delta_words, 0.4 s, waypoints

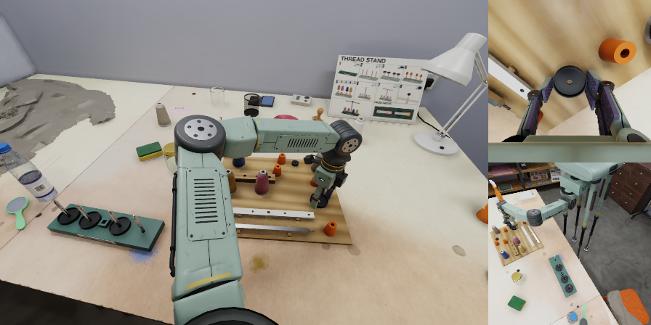R 250 569 449, 0 100 0, 71 0 70, 56. Base. Camera 1346, 0 67 74, 100 0 0

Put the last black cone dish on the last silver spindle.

R left 18 up 28 near 7 tipaway 0 close 9 B500500500
